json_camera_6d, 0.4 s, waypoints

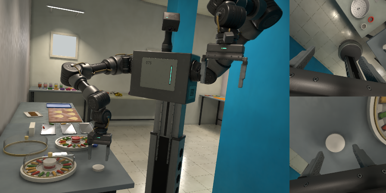R -226 298 1097, -9 99 10, -100 -9 -1, 73. L 251 -48 742, -9 99 13, -87 -14 47, 110. Base. Camera 509, 9 -99 -13
{"right": {"position": [-0.226, 0.298, 1.097], "rotation": [-0.004, 0.102, -0.995, -0.996, -0.090, -0.005], "gripper": 0.073}, "left": {"position": [0.251, -0.048, 0.742], "rotation": [-0.486, 0.068, -0.871, -0.869, -0.144, 0.474], "gripper": 0.110}, "base": [0.000, 0.000, 0.000]}

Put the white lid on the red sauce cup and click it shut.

{"right": {"position": [-0.221, 0.308, 1.089], "rotation": [-0.006, 0.128, -0.992, -0.996, -0.087, -0.006], "gripper": 0.073}, "left": {"position": [0.251, -0.049, 0.743], "rotation": [-0.486, 0.067, -0.871, -0.869, -0.144, 0.474], "gripper": 0.110}, "base": [0.000, 0.000, 0.000]}
